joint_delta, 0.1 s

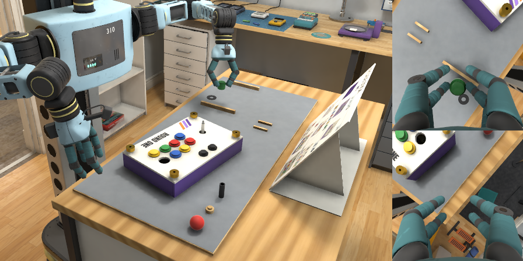R joints 96 79 -84 110 -79 87 -107, 455 -320 150, 15 21 -97, 75 -66 -2, 44, tips 18 -30 131, 19 30 131, -19 30 131, -19 -30 131. L joints 100 98 -93 132 -81 78 -103, 377 314 117, 22 -25 -94, -73 -68 1, 27, tips 19 22 131, 19 -21 131, -19 -22 132, -19 23 131. Torso joints 654. Base. Camera 1082 -743 679, -52 68 -52, 78 63 3

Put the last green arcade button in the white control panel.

R503504502488472531511499i500500500r500501499 L495336523490478484657499t500500501i500500500m500505498r500494498 B500500500
